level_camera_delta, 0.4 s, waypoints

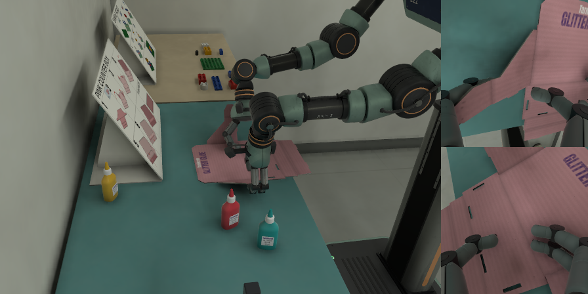R 102 657 1033, 8 81 -57, -96 22 18, 43, tips 0 -31 129, 12 30 131, -12 30 130. L 102 638 859, -5 97 26, -17 -26 95, 45, tips 0 31 129, 12 -31 131, -12 -32 131. Base. Camera 1525, 2 53 85, 100 -3 0

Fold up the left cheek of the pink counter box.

R503511503500501496508t500500501i500500500m500516505 L489455556514500502497t500500500i500502499m500503499 B500500500
